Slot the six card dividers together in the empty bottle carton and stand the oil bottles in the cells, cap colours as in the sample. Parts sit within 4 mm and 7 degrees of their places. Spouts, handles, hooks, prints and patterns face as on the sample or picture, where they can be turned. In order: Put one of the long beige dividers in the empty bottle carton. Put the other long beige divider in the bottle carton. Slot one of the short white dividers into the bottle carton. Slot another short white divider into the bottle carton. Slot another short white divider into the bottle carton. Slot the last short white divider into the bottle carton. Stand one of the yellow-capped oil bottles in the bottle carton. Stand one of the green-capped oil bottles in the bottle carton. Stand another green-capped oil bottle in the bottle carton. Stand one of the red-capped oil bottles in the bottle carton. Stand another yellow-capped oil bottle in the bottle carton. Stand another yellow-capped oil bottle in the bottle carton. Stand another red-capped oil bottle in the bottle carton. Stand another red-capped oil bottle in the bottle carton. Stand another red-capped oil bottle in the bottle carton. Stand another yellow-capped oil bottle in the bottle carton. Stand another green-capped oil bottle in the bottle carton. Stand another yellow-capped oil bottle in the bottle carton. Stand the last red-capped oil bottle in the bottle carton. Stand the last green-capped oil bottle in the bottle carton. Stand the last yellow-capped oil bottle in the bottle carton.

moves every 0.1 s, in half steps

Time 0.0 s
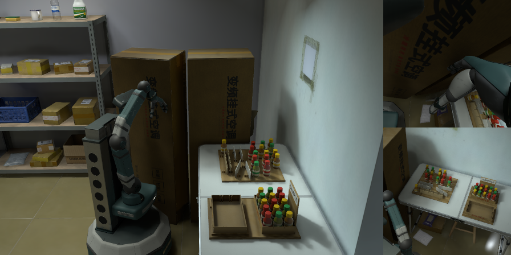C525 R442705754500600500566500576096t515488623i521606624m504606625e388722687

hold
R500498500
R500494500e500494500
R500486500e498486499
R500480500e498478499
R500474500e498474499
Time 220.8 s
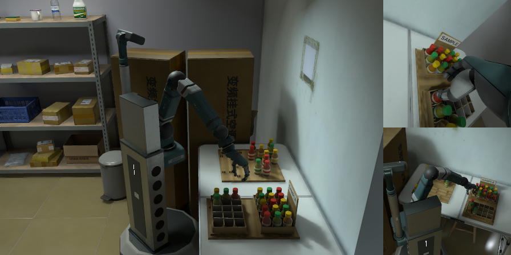C525 R555729606501600500573499432037t515520624i521573626m504573625e477627672

R566478587500476500500
R568488592500476500500
R569496595500476500500
R569498595500476500500
R569500595502476501500
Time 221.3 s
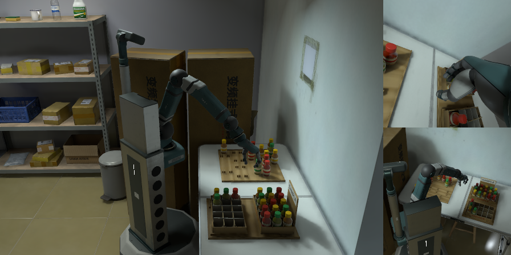C525 R572727631501600499587499451037t515520624i521573626m504573625e480627678

R569502595502476501500
R569502595501478498500
R568500597501478498500
R568500597500478500500
R568502597500478500500
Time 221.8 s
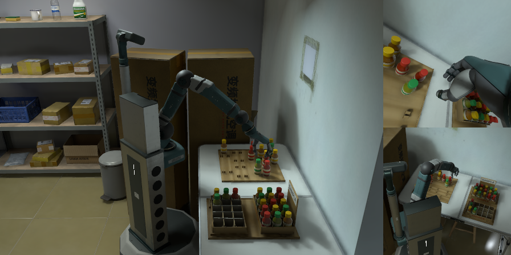C525 R589727653500600500595500469037t515520624i521573626m504573625e488629682

R568502597500478500500
R568502597500480500500
R567502594501480498500
R567506594501482498500
R565510593500482500500
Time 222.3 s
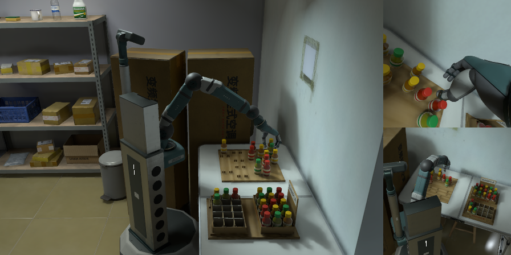C525 R608728681500600500599500490037t515520624i521573626m504573625e500634687

R560520589500484500500
R555528578501486498500
R540536558501490498500
R525540538
R511534518501498498500
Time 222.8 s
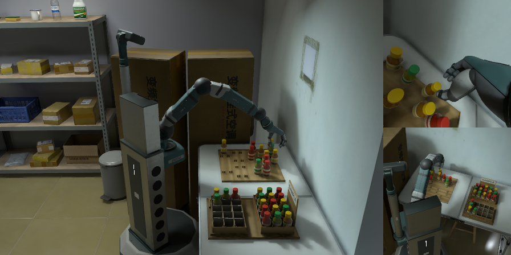C525 R619736696500600500600500500037t515520624i521573626m504573625e512643693

R502524505
R499512502
hold
hold
hold
R500508500
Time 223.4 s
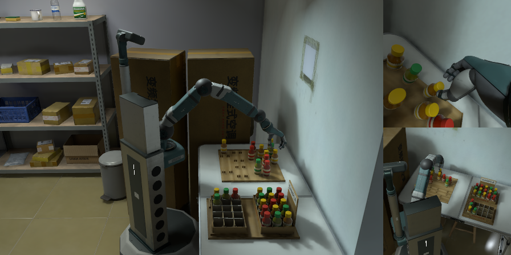C525 R619739697500600500600500500037t515520624i521573626m504573625e513644693

R500516500
R500522500
R500524500
R500520500
R500514500
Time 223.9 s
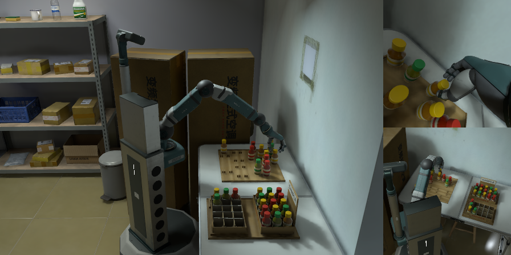C525 R619745697500600500600500500037t515520624i521573626m504573625e515646693

hold
hold
hold
Rt500505500i500493500m500495500
hold
Rt500505500i500493500m500494500
